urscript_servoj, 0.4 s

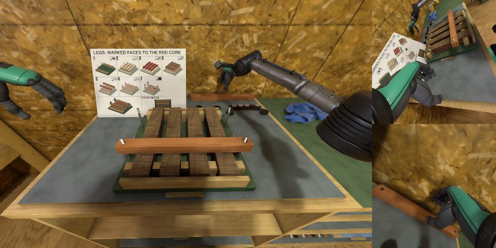R joints 104 23 -82 44 62 -43 28, 833 -200 491, 33 2 -94, 94 2 33, 42, tips 15 18 124, 21 75 125, 4 75 125, -12 75 121, -27 78 110. L joints 72 75 -26 90 111 -99 -44, 475 391 558, 0 0 -100, -44 90 0, 55, tips 15 -12 124, 21 -82 126, 4 -81 125, -13 -82 122, -28 -84 109. Torso joints 168. Base. Head 0 26. Camera 191 0 741, 78 0 -63, 0 -100 0
servoj([1.8138, 0.4033, -1.4399, 0.7644, 1.0882, -0.7553, 0.4951]) # right
rq_move(145) # right
set_thumb([0.015, 0.018, 0.124]) # right
set_index([0.021, 0.075, 0.125]) # right
set_middle([0.004, 0.075, 0.125]) # right
set_ring([-0.012, 0.075, 0.121]) # right
set_little([-0.027, 0.078, 0.110]) # right
servoj([1.2627, 1.3049, -0.4598, 1.5681, 1.9376, -1.7335, -0.7737]) # left
rq_move(109) # left
set_thumb([0.015, -0.012, 0.124]) # left
set_index([0.021, -0.082, 0.126]) # left
set_middle([0.004, -0.081, 0.125]) # left
set_ring([-0.013, -0.082, 0.122]) # left
set_little([-0.028, -0.084, 0.109]) # left
set_torso([0.168])
set_base([0.000, 0.000, 0.0000])
set_head([0.0002, 0.4516])

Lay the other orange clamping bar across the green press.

servoj([1.7653, 0.3313, -1.4314, 0.6342, 1.0803, -0.6697, 0.4584]) # right
set_ring([-0.012, 0.076, 0.121]) # right
set_little([-0.027, 0.078, 0.109]) # right
servoj([1.2622, 1.3046, -0.4597, 1.5669, 1.9384, -1.7337, -0.7742]) # left
rq_move(110) # left
set_middle([0.004, -0.082, 0.125]) # left
